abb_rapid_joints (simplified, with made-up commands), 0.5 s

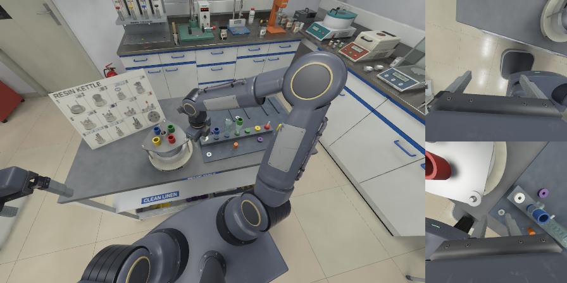R joints -3 24 22 108 -31 62 6, 403 -114 129, 0 0 -100, 59 -81 0, 40. L joints -22 -19 -20 106 -26 93 2, 271 340 286, 0 0 -100, 0 -100 0, 110. Torso joints 486. Base. Head -22 55. Camera 38 -26 659, 53 -22 -82, -37 -93 0
T_ROB_R: MoveAbsJ [-3.5,24.1,21.9,108.1,-30.9,62.0,6.0], v10, fine, tool0;
T_ROB_R: g_MoveTo 40.3;
T_ROB_L: MoveAbsJ [-21.9,-18.8,-19.9,105.5,-26.4,93.1,1.8], v10, fine, tool0;
T_ROB_L: g_MoveTo 110.0;
Set_torso [485.6];
Set_base [0.0,0.0,0.0];
Set_head [-22.0,55.0];

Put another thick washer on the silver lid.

T_ROB_R: MoveAbsJ [1.3,26.1,17.8,117.0,-37.0,49.7,3.6], v150, fine, tool0;
Set_base [0.1,0.2,0.0];
